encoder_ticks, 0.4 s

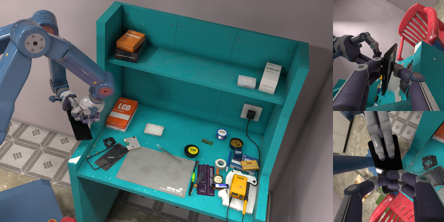R joints 149 -12 110 32 -62 -4, 428 -109 181, -33 28 -90, 91 -16 -38, 0, tips 0 -6 129, 12 4 130, -12 4 130. L joints 116 -12 116 103 -95 -158, 423 -54 155, 3 -100 -1, -38 0 -93, 0, tips 0 8 145, 12 -5 145, -12 -6 146. Torso joints 658. Camera 145 -1153 1218, 40 62 -67, 87 -48 8
3747,1912,3296,2412,1345,1999,0,0,-6,129,12,4,130,-12,4,130,3368,1906,3369,3219,967,246,0,0,8,145,12,-5,145,-12,-6,146,658

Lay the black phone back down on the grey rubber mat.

3726,1901,3258,2404,1313,1893,0,0,-5,127,12,2,129,-12,2,129,3368,1907,3369,3218,966,245,0,0,-10,137,12,11,136,-12,9,139,658
